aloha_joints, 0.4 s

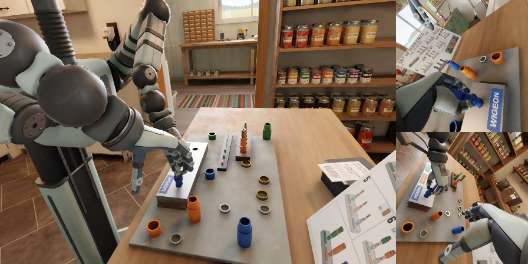R joints 157 66 39 113 53 -33 -89, 434 -272 217, -1 0 -100, 57 82 0, 81, tips 13 -10 103, 18 89 104, 3 90 105, -11 90 102. L joints 134 -7 55 120 32 17 -3, 393 -97 93, 1 -3 -100, -81 59 -3, 12, tips 13 -27 104, 21 -51 105, 5 -52 105, -8 -36 46. Torso joints 727. Base. Camera 589 -563 460, -23 86 -45, 97 22 -8
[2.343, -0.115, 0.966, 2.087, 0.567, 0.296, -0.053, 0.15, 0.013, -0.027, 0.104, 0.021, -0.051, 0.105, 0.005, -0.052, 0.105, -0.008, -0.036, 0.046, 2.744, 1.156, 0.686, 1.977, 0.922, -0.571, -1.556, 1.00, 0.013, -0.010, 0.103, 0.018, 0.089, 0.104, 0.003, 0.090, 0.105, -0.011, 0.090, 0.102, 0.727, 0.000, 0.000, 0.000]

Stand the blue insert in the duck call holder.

[2.342, -0.115, 0.965, 2.089, 0.567, 0.298, -0.053, 0.18, 0.013, -0.026, 0.104, 0.021, -0.052, 0.105, 0.005, -0.054, 0.105, -0.008, -0.035, 0.047, 2.744, 1.156, 0.686, 1.977, 0.922, -0.571, -1.556, 1.00, 0.013, -0.010, 0.103, 0.018, 0.089, 0.104, 0.003, 0.090, 0.105, -0.011, 0.090, 0.102, 0.727, 0.000, 0.000, 0.000]
